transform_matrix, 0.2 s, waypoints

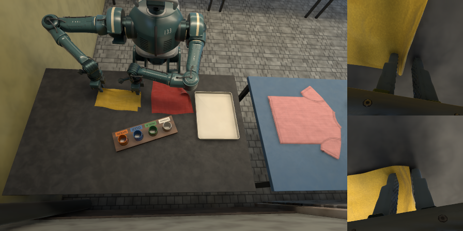R 279 -337 816, 0 0 -100, -100 4 0, 21. L 290 -111 814, 0 0 -100, -100 4 0, 21. Base. Camera 895 27 1796, -41 8 -91, 1 100 8
right matrix: -0.039 -0.999 -0.005 0.279 -0.999 0.039 -0.004 -0.337 0.004 0.004 -1.000 0.816; gripper: 0.021
left matrix: -0.035 -0.999 0.003 0.290 -0.999 0.035 0.002 -0.111 -0.002 -0.003 -1.000 0.814; gripper: 0.021
base: 0.000 0.000 0.000

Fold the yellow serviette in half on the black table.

right matrix: -0.039 -0.999 -0.006 0.279 -0.999 0.039 -0.004 -0.337 0.004 0.006 -1.000 0.816; gripper: 0.024
left matrix: -0.035 -0.999 0.002 0.290 -0.999 0.035 0.002 -0.111 -0.002 -0.002 -1.000 0.813; gripper: 0.024
